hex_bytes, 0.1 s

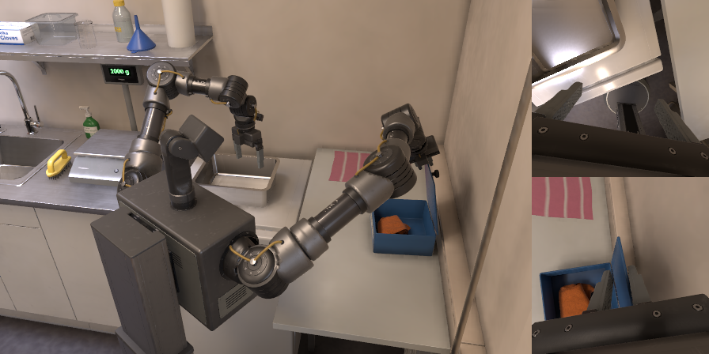R 481 790 1284, 44 78 45, 89 -43 -12, 24. L -92 842 1437, 5 100 -5, 67 -7 -74, 110. Base. Camera 1055, -2 54 84, 100 4 0

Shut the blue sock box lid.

7F970E80A8037F8802C70800800800800800800000800800800
